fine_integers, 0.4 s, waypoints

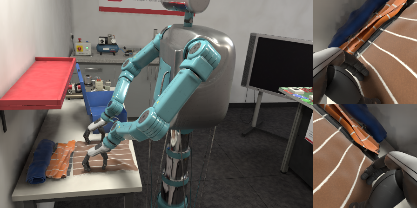R 418 -157 15, 0 0 -100, 100 -2 0, 50, tips 14 14 124, 21 79 125, 4 79 125. L 415 80 15, 1 0 -100, -100 3 -1, 50, tips 14 -14 124, 21 -79 126, 4 -78 125. Base. Camera 405 1156 768, -21 -90 -37, -98 20 6
41823,-15662,1463,-22476,-21948,-102,5004,1431,1386,12395,2090,7907,12521,392,7874,12459,41451,8025,1496,-21889,22483,-164,4973,1419,-1413,12393,2094,-7926,12553,381,-7847,12511,0,0,0

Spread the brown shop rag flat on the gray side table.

41692,-15724,877,-22454,-21938,-44,4452,1518,1864,12403,2086,7400,12519,381,7452,12568,41356,8075,1021,-21905,22510,-107,4494,1489,-1934,12435,2089,-7441,12552,460,-7560,12497,0,-1,0
